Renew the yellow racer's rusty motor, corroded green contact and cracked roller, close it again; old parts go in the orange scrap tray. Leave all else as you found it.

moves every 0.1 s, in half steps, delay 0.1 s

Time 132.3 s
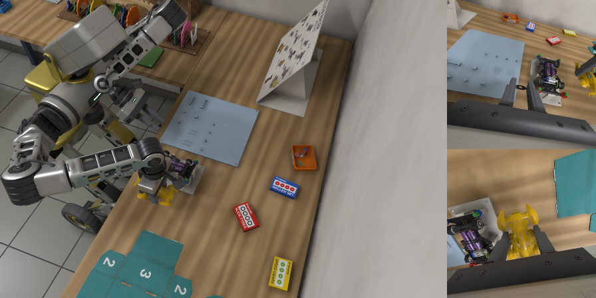C555 R467739382500600500467500406049e400684355 L462732436577558473467500406023e468669494

R531484588e553472547
R533494589e555480548
R530500581e551486546
R522510557
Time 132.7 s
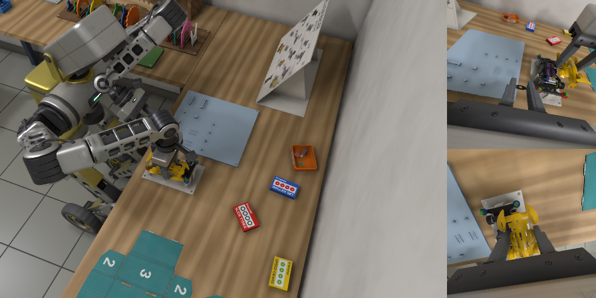C555 R475737403500600500467500406049e412679366 L462732436577558473467500406023e468669494

R511518532
R505514513
hold
hold
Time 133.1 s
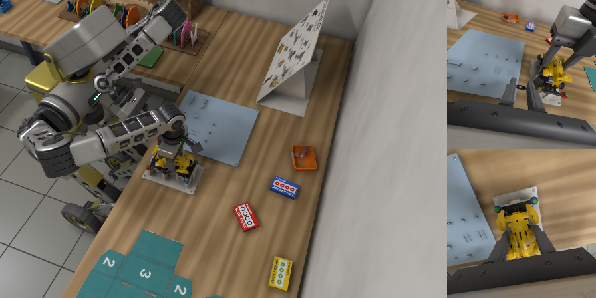C555 R476740406500600500467500406051e415679368 L462732436577558473467500406023e468669494

hold
hold
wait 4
R500512500
R500524500499502502500
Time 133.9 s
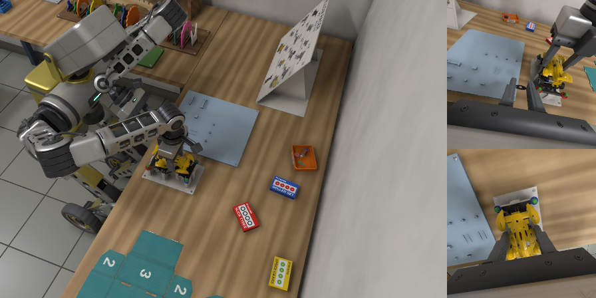C555 R476741406500600500467500406052e415680367 L462732436577558473467500406023e468669494

R500526500
R500518500
R500510500
hold
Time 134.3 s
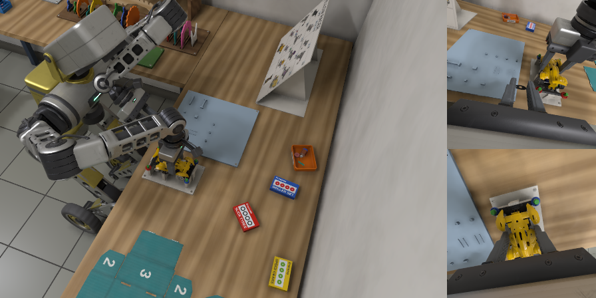C555 R476744406500600500466500406052e416681367 L462732436577558473467500406023e468669494

hold
R500514500502500501494
R500522500
R500532500
